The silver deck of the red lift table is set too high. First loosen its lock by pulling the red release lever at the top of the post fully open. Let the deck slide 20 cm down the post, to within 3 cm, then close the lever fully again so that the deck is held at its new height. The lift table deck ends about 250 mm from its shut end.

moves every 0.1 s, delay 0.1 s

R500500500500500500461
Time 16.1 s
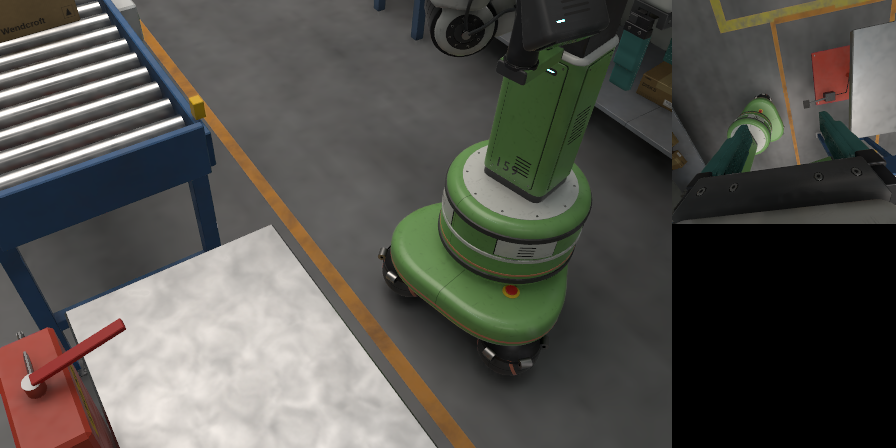C547 R601621431499600495415497448094e635599503

R499500499500502501500
R498501498499504503500
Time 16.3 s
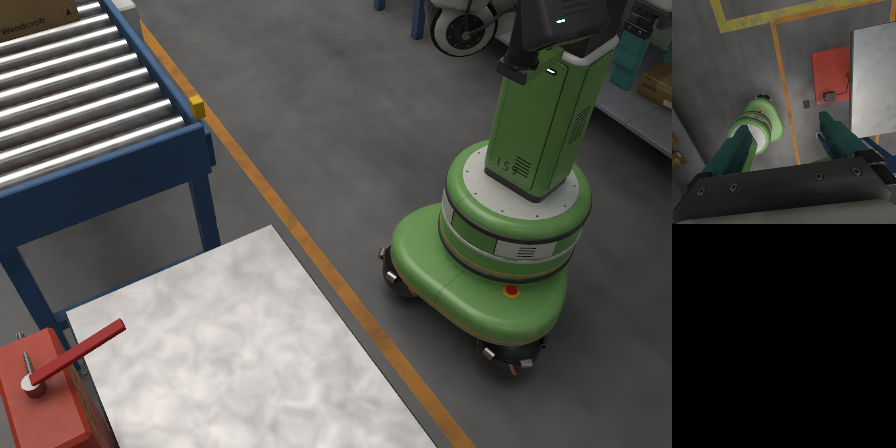C547 R601621430499600495415497448094e635599503

R497502497499507506500
R497503495499510508500
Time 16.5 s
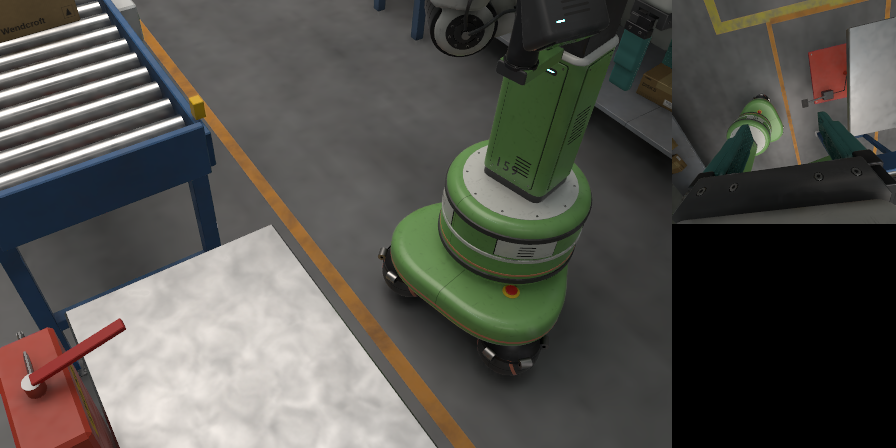C547 R601621430496600495413494451086e636600503

R496505493498512510500
R495506491497514511500e508520491
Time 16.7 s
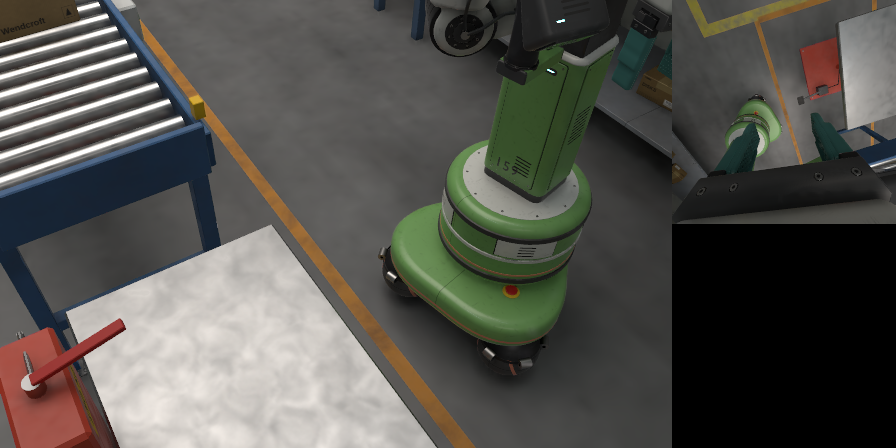C547 R600622428486599494409485461063e638606500

R494507489497515511500e505513495
R493508488496515511500e504513493
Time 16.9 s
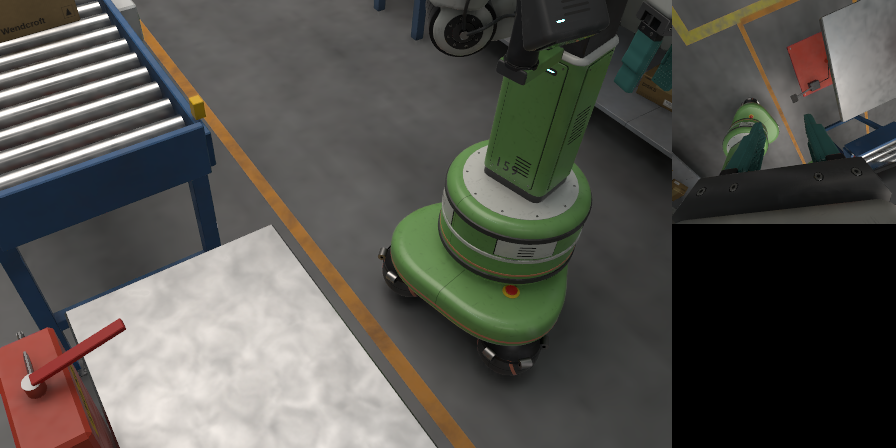C547 R599624426480598494407479469055e639608499

R493509487496516511500e504514492
R493509485495516510500e503512491
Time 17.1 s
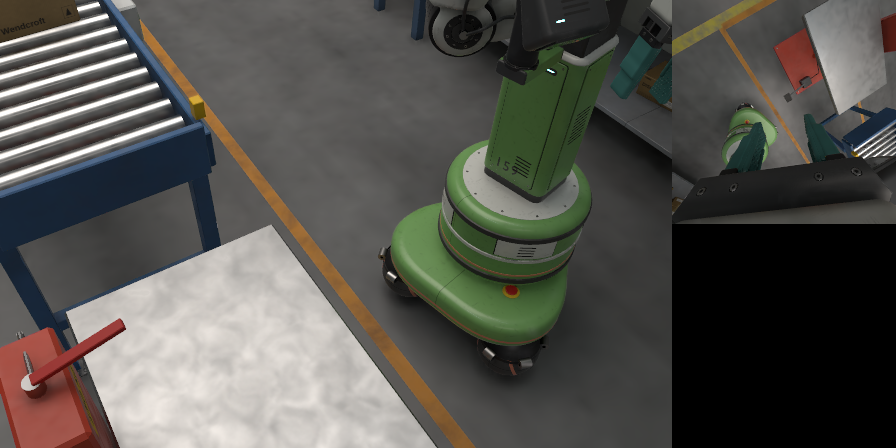C547 R597626423469595494406468484055e640612497

R491510484494515510500e504517488
R489511483494515509500e504523482
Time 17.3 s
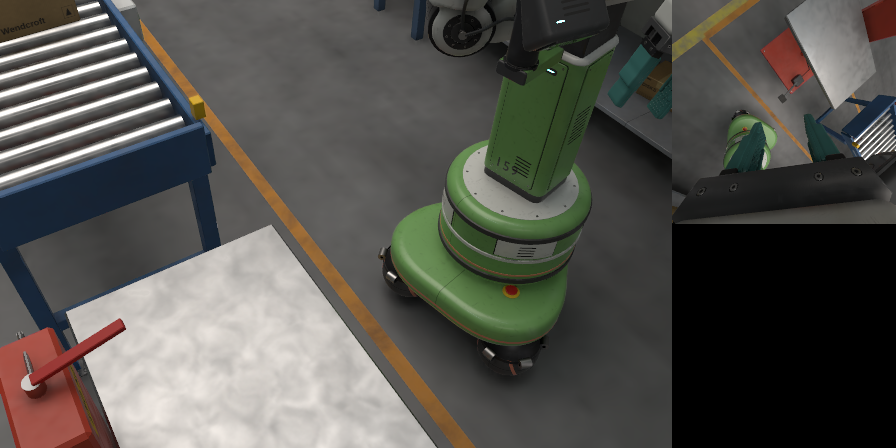C547 R595627420463593494407463493055e640613496

R487512481493516509500e503526478
R485513480492516508500
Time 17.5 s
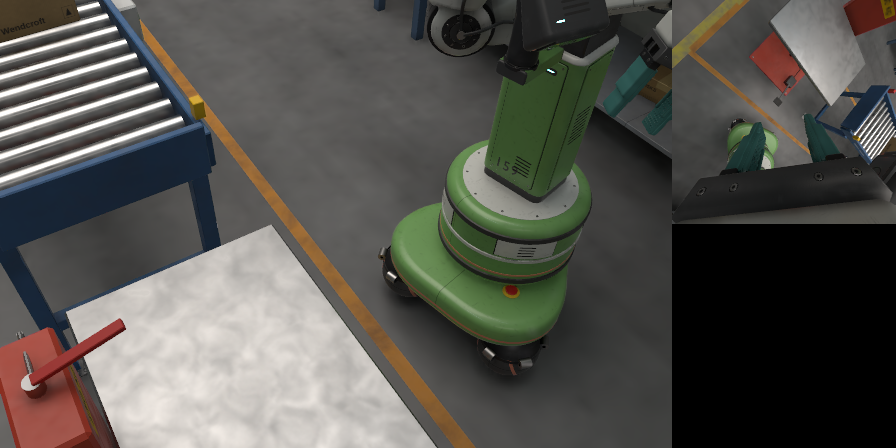C547 R592631415455589495411455509055e642621489

R483514479492515508500
R479514478491515507500
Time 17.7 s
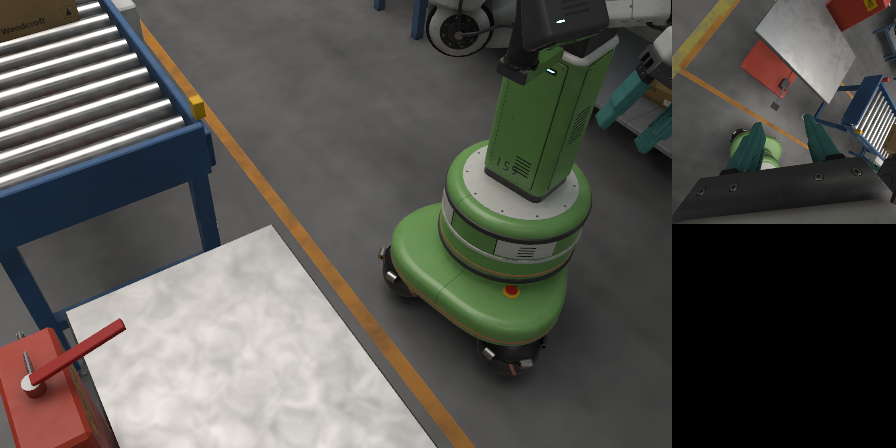C547 R590633412450587495414452519055e642623487

R475515477490515506500
R471515476488515506500
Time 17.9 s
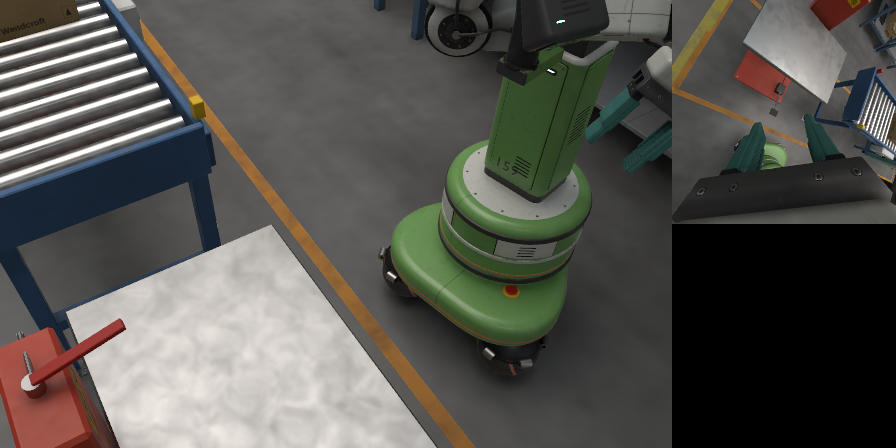C547 R585636407446584495420450532055e641629481

R467516474488514505500
R462516474487513504500
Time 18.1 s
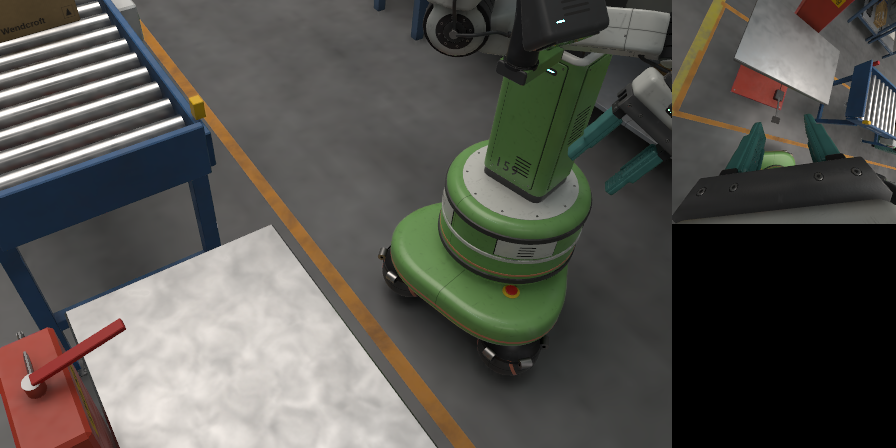C547 R576640400441580494428450548055e639637472

R457515474486512504500
R453514475486511503500
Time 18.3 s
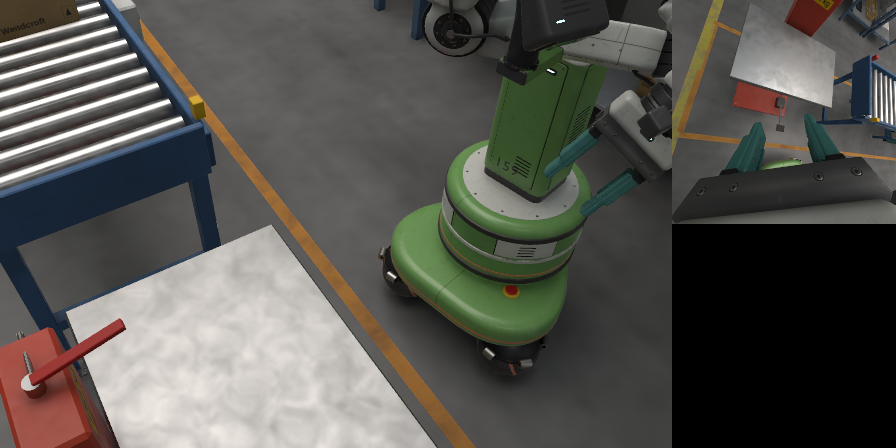C547 R567644394438578492435454560055e636642466

R451513476486510502500
R449512478486509501500
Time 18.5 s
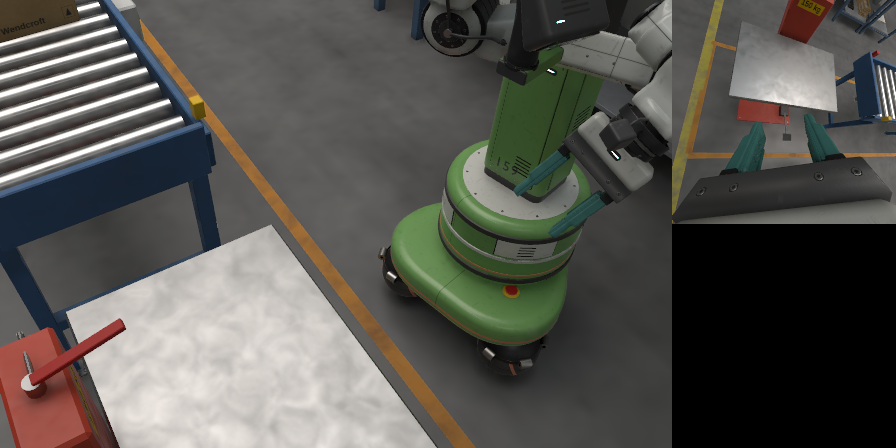C547 R559646390436576490439458567055e634644462

R448511480486507501500
R447509482487506500500
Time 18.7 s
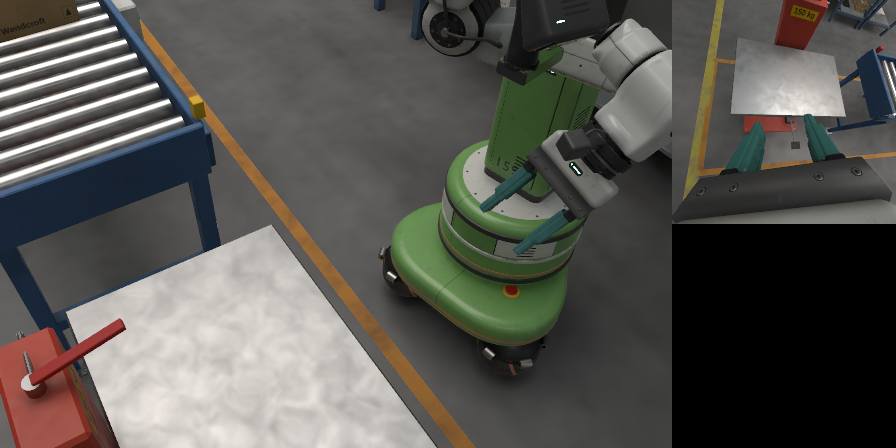C547 R548649386435575486444465575055e630647456

R447507483487505500500
R447506484487504499500
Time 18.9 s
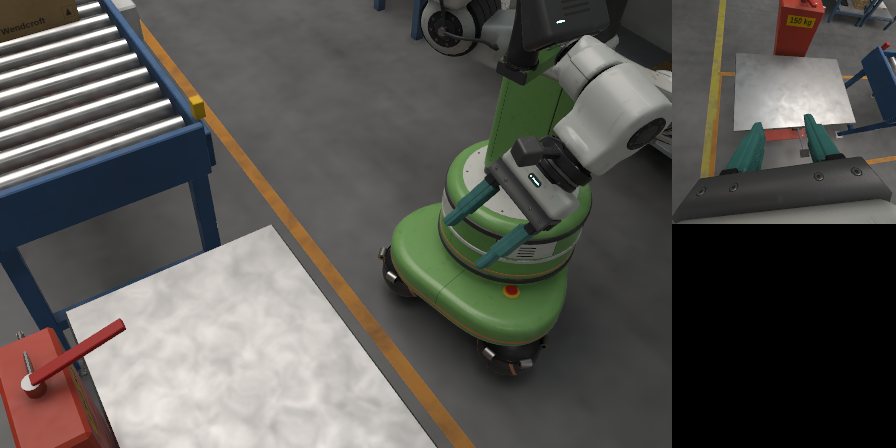C547 R537651382434573482447472580055e626649450

R446506486487503498500
R446505487487502498500
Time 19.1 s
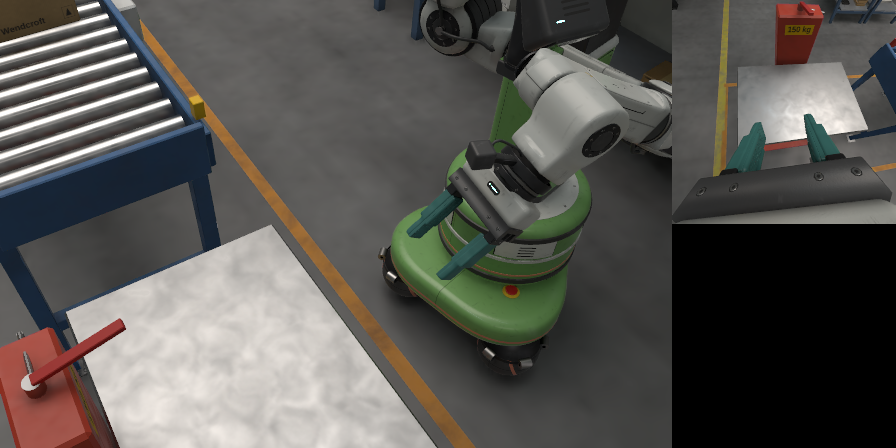C547 R522653377435572476450483585055e618649442

R446503488488500497500e467505472
R446502489490499496500e454518467
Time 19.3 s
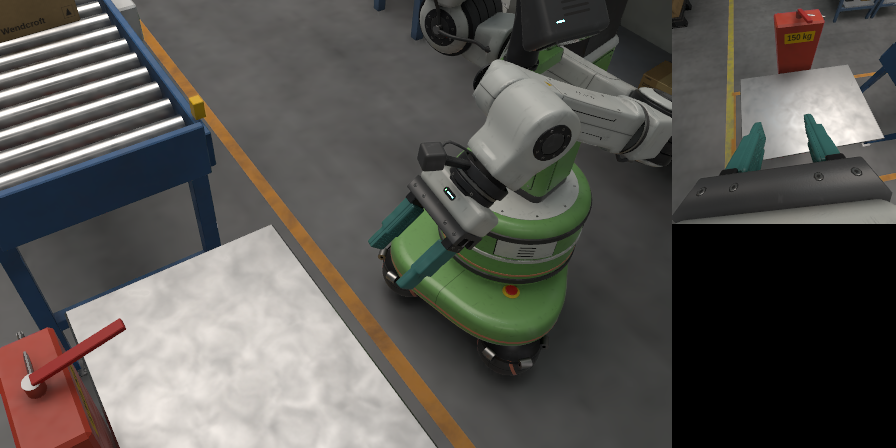C547 R511653375436571470451492587055e611650436

R445501491493498497500e449518468
R445500491496497498500e450507472
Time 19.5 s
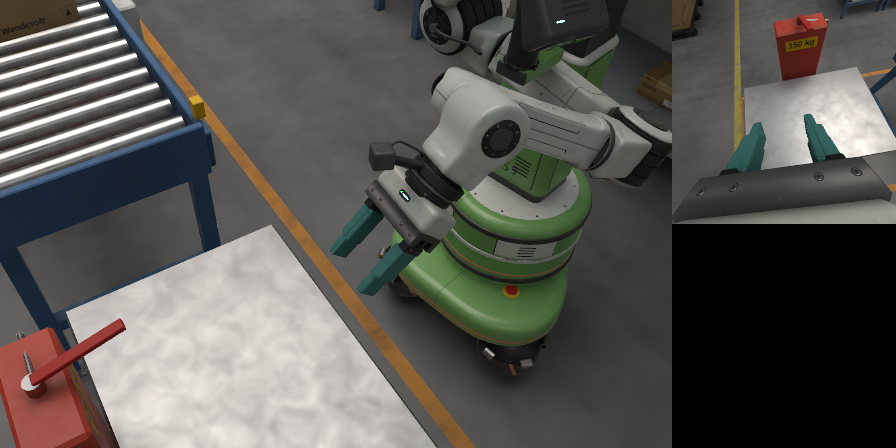C547 R501654373438571467450497587055e606652432

R445498492e451501476
R445498494499499499500e450498479
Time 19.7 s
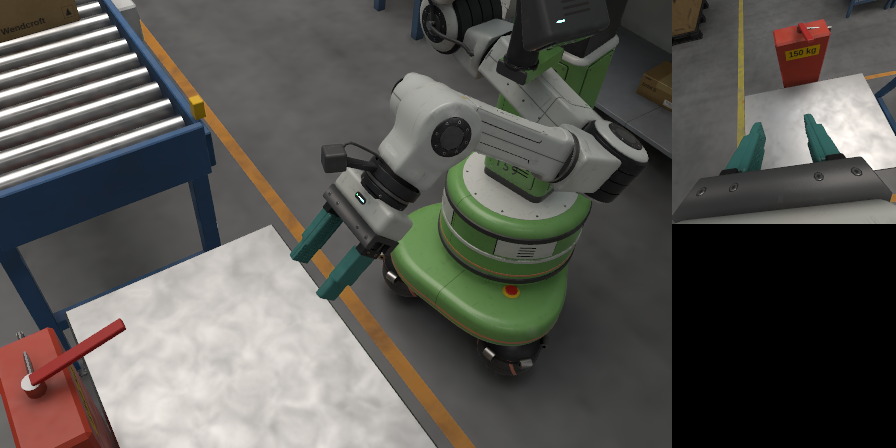C547 R490654371440571464449499586055e595654426

R445497495e447500482
R445497495500499500500e447496485
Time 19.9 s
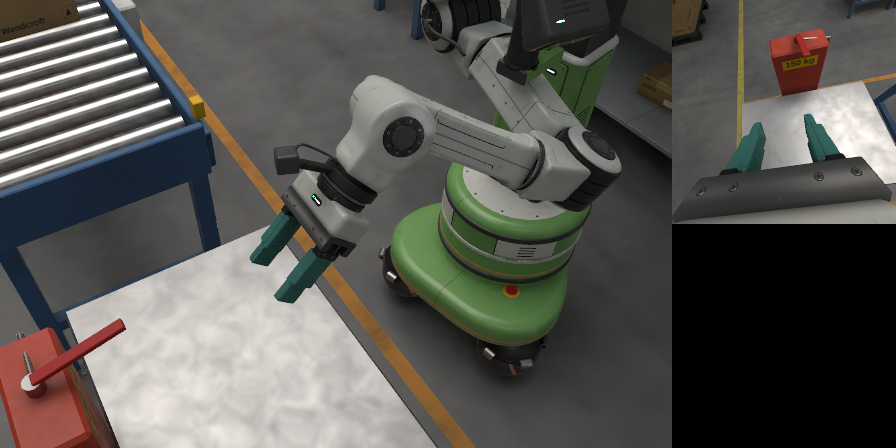C547 R478653370440572464448500586055e584654421

R445497495e447497489
R445495495e444497492
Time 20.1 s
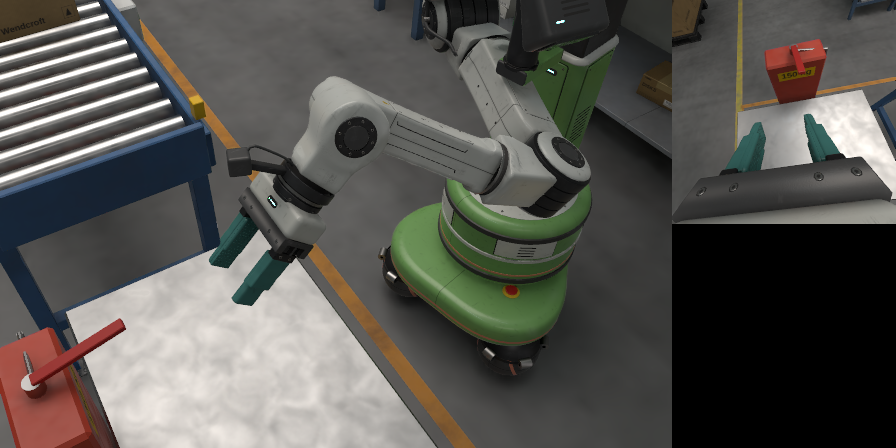C547 R466653369441572464448500585055e573653418

R448497496e449498496
R455497497e456493498
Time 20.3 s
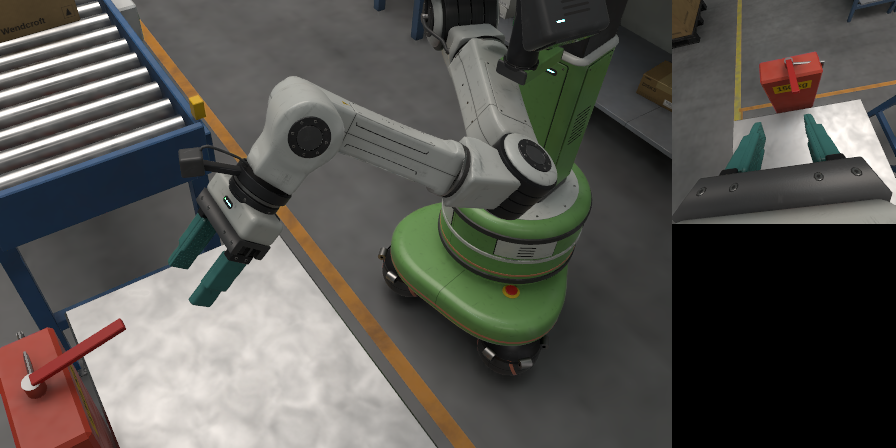C547 R451652367441572464448499585055e555652416

R465496497
R473496498
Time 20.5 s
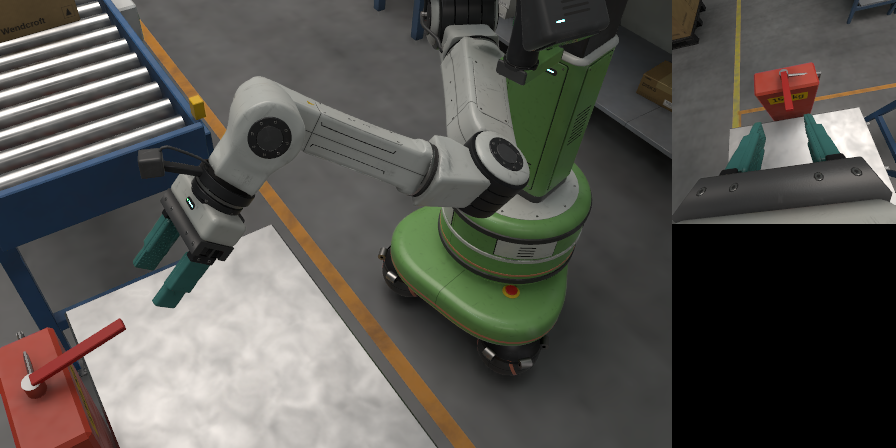C547 R443651367441572464448500585055e548650416

R483498498
R490499499
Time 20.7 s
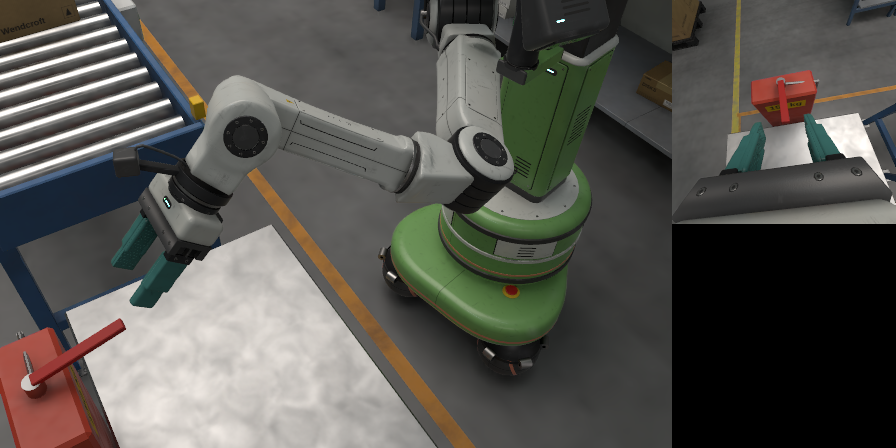C547 R439651367440572464448500585055e545650416

R496499499
R498499500
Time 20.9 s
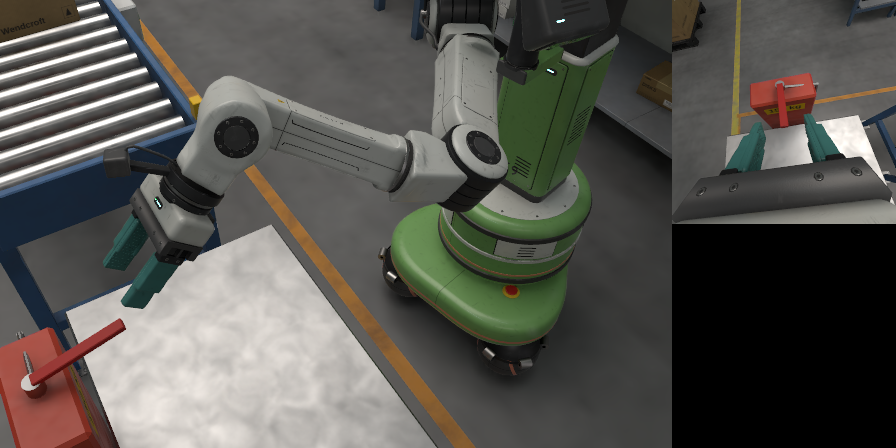C547 R437651366440572464448500585055e543649416

hold
hold
R499502500
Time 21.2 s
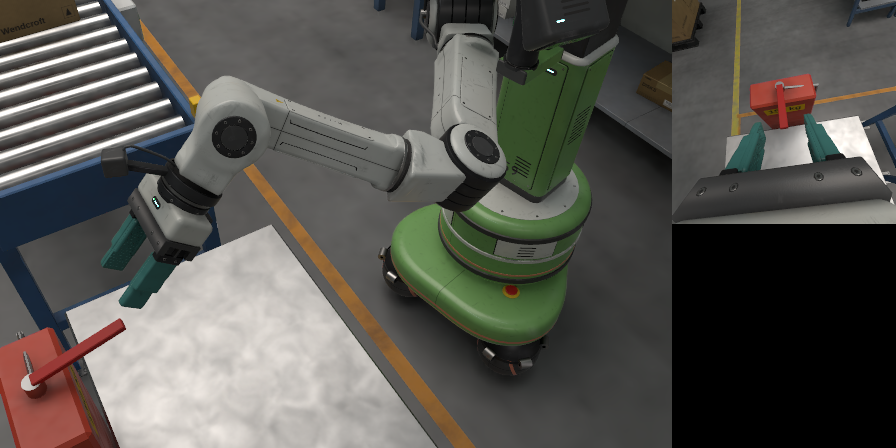C547 R437651366440572464448500585055e543649416

R494513496500500499500
R488526491501500498500
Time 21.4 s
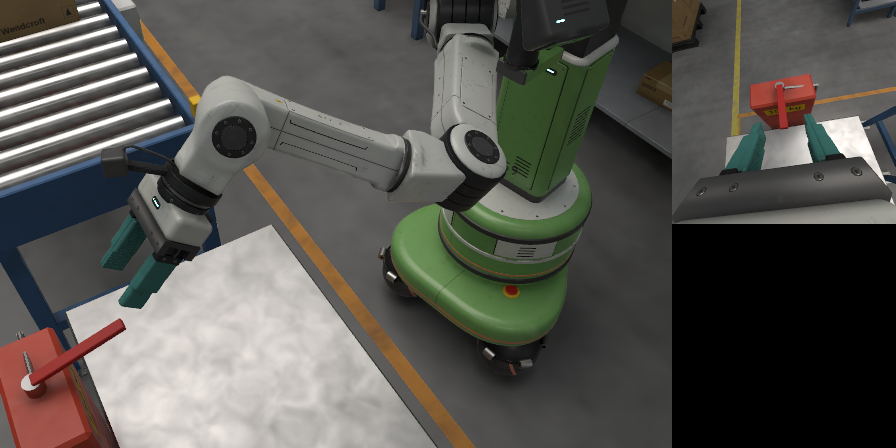C547 R437651366440571463448500585055e543649416

R483536488502499498500
R481540487501499498500
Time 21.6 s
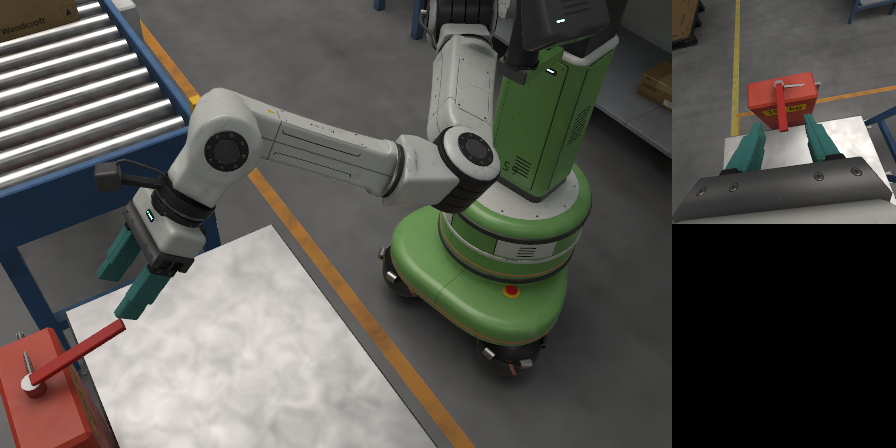C547 R435657364441573464448500585055e540651416

R483536488501499498500
R488525491
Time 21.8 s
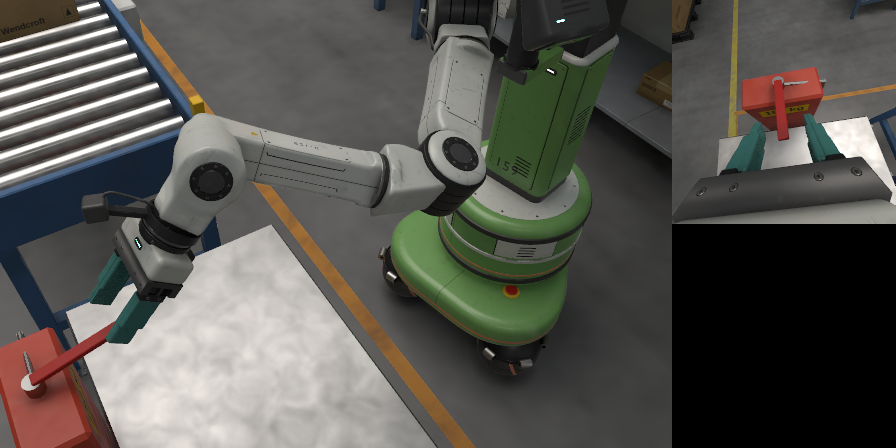C547 R430665361443574465447500585055e536653417

R493515495500500499500
R497508497
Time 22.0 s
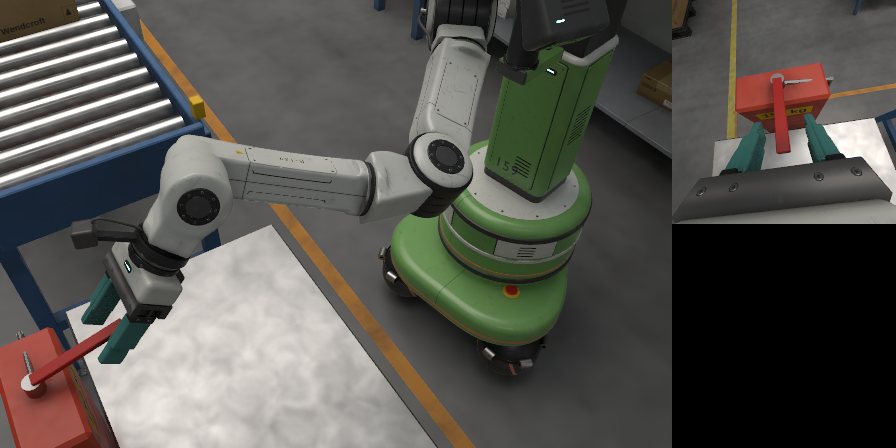C547 R427672359444575465447500585055e532655419

R498502499
hold
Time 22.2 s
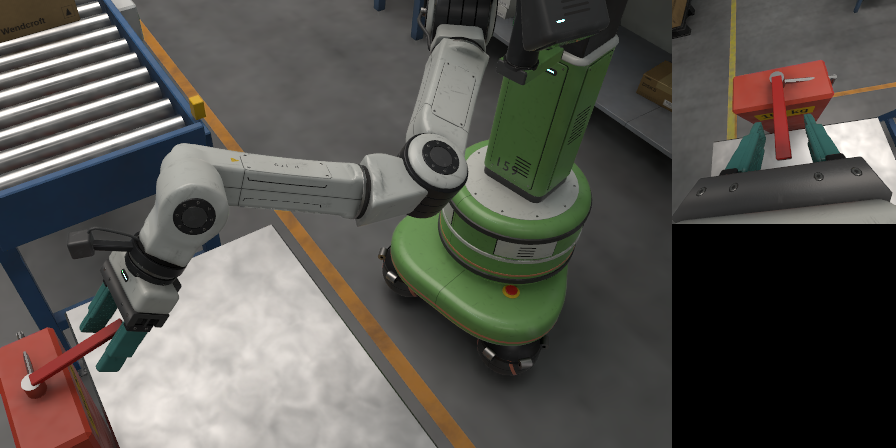C547 R427674358444575465447500585055e531655419

hold
hold
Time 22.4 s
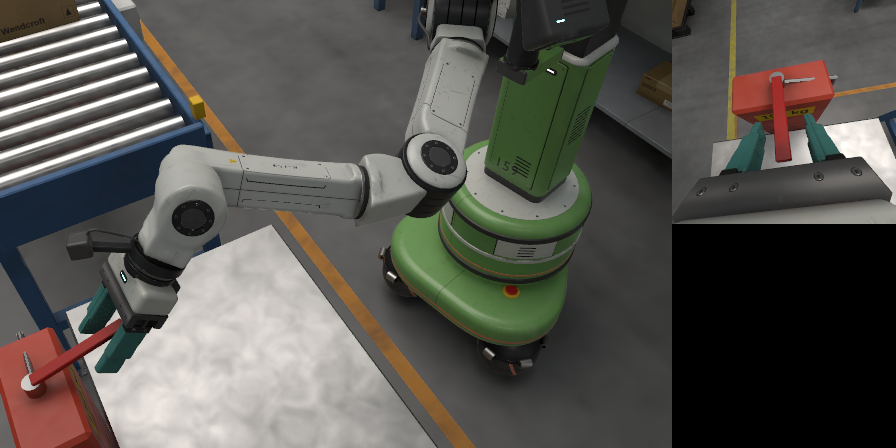C547 R426674358444575465447500585055e531655419

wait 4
R500499501500500500460
R500499501500500500460
R501499500500500500460
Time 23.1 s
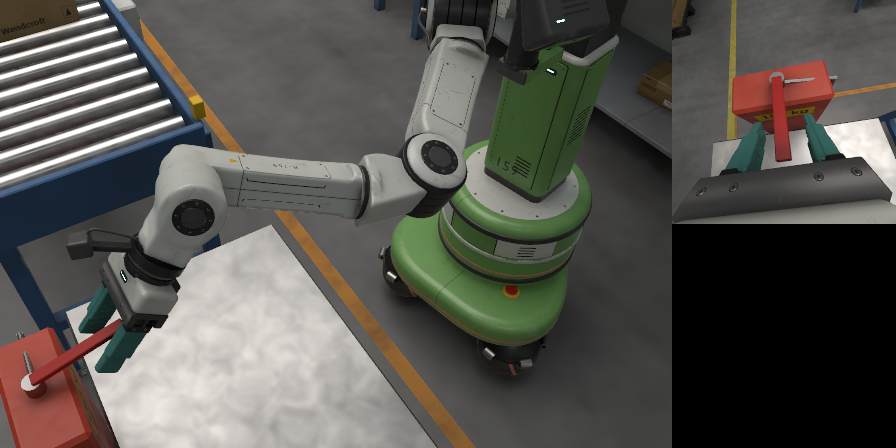C547 R426673359444575465447500585055e531655419

hold
R500499500500500500460
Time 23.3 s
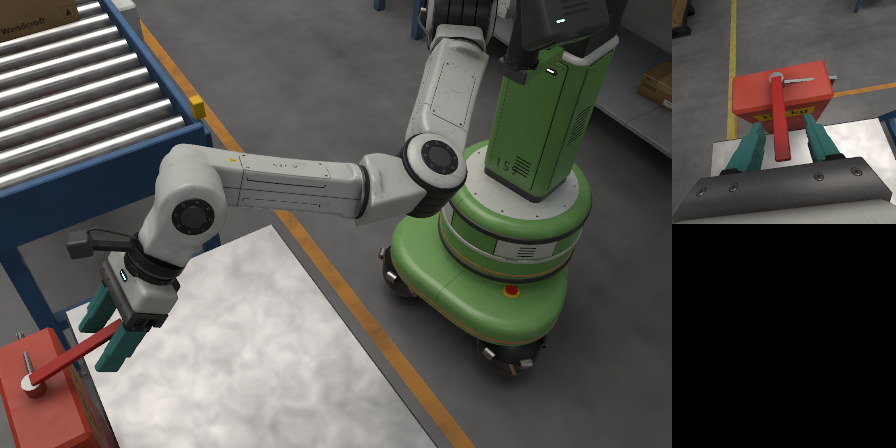C547 R427673358444575465447500585047e531655419

R500499500500500500460
R500500500500500500466
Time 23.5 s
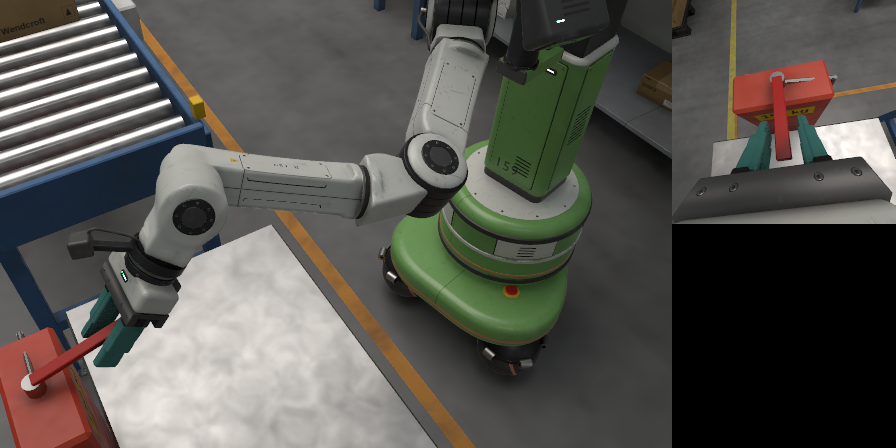C547 R427673358444575465447500585029e531655419

hold
hold
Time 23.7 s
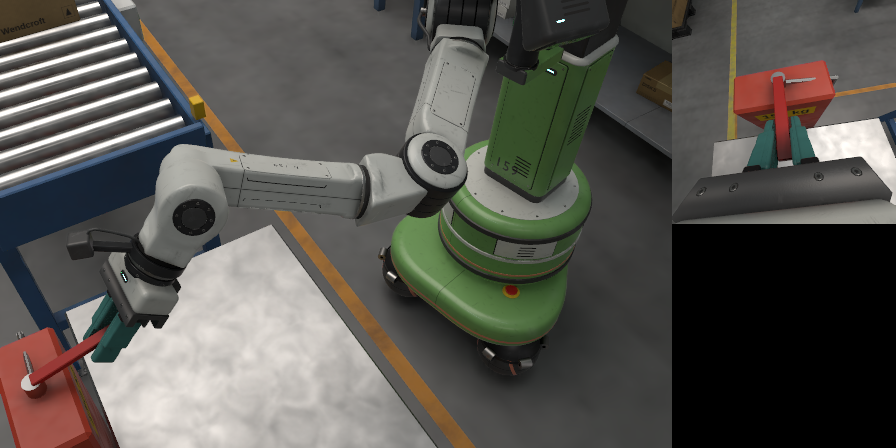C547 R427673358444575465447500585020e531655419

hold
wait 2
R500505501498500503500
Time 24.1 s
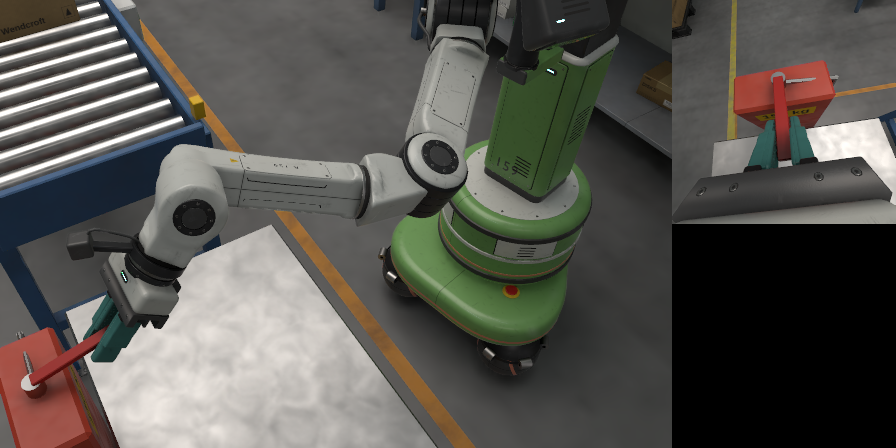C547 R427673358444575465447500585020e531655419

R501510500496500507500
R500516500494500511500
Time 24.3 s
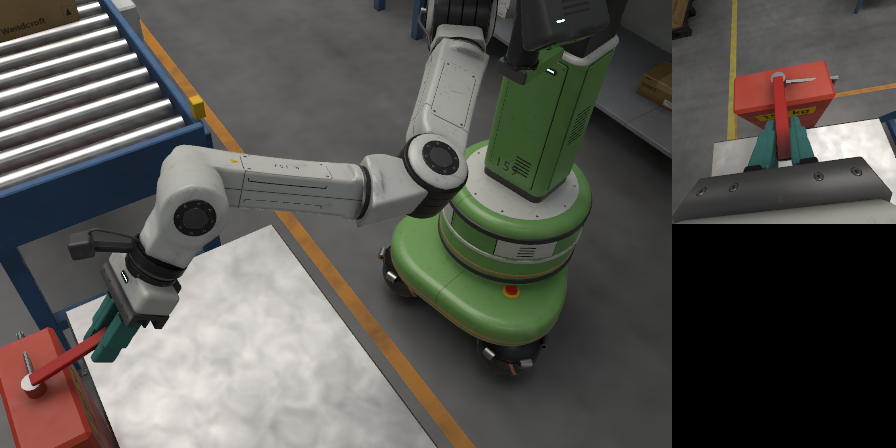C547 R427674358443574464447500585020e532656419

R500520499493500512500
R498521499492500513500
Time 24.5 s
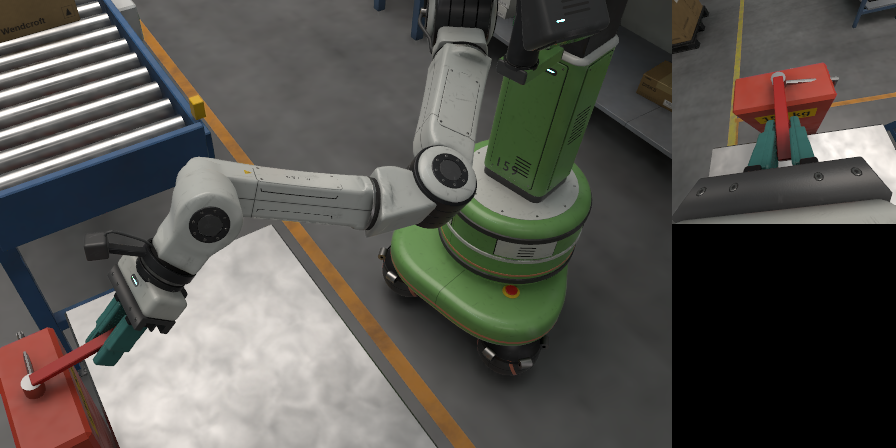C547 R427677358435564459446500584020e538667420

R497520498492500513500
R497518498494500510500
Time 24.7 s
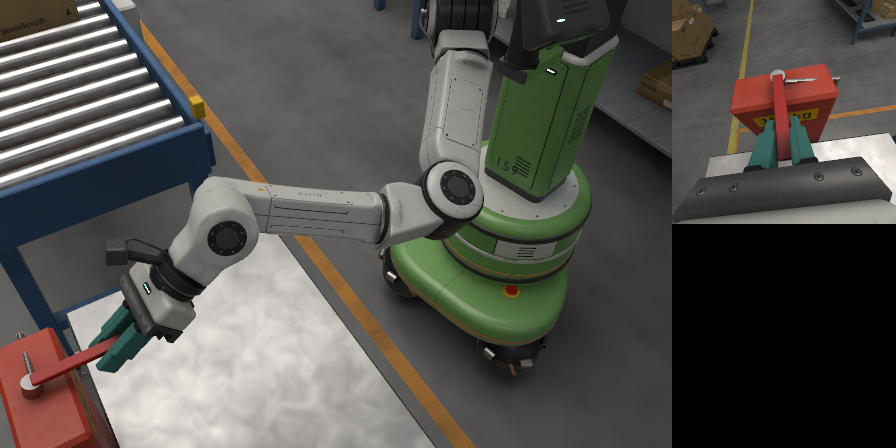C547 R426679358431557456446500584020e540671421

R497515499496500507500
R498513499498500503500
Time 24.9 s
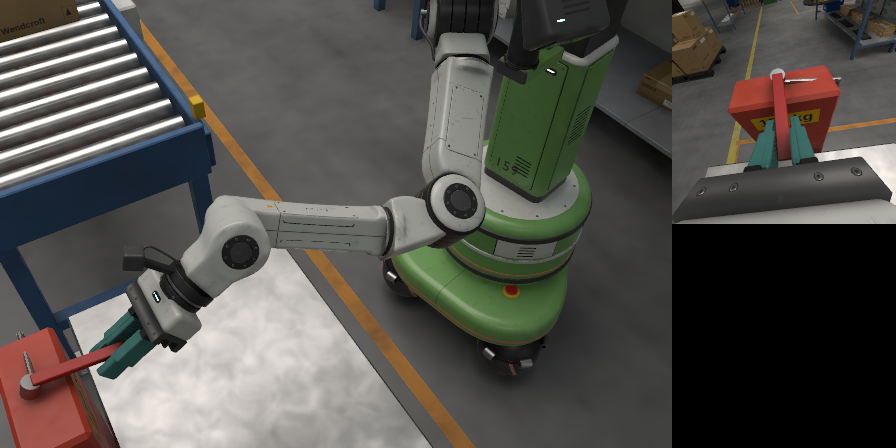C547 R426681357426548453446500584020e542678423

hold
hold
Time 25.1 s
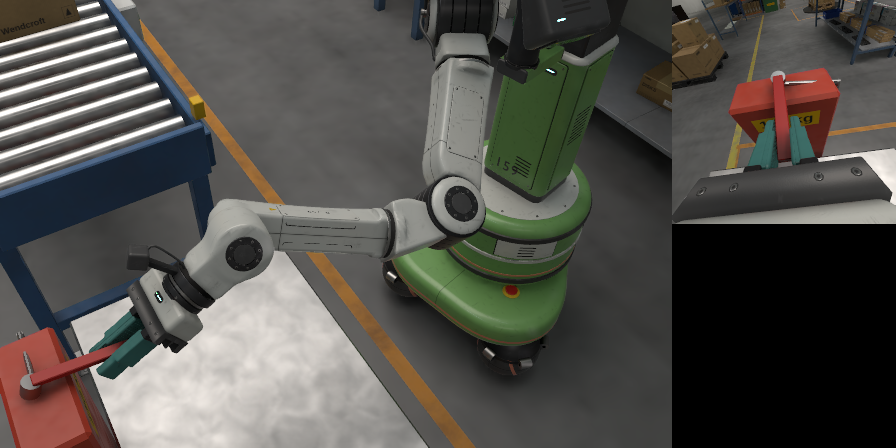C547 R426681357425546452447500584020e542679423

hold
hold
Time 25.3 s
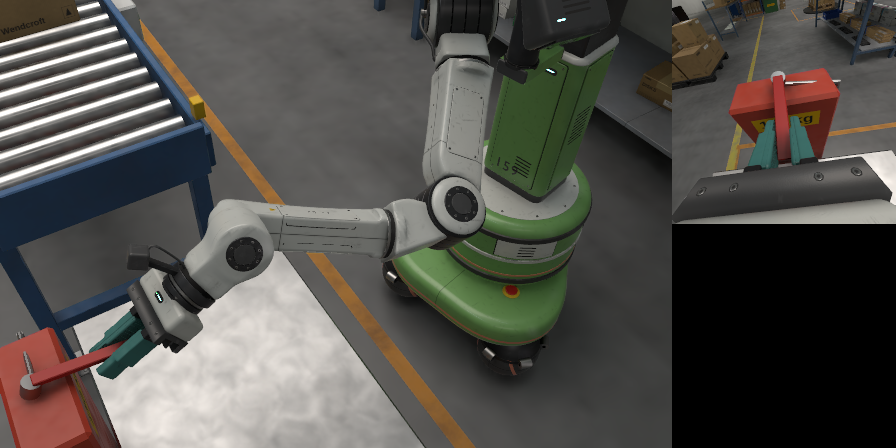C547 R426681357425546452447500584020e542679423

hold
hold
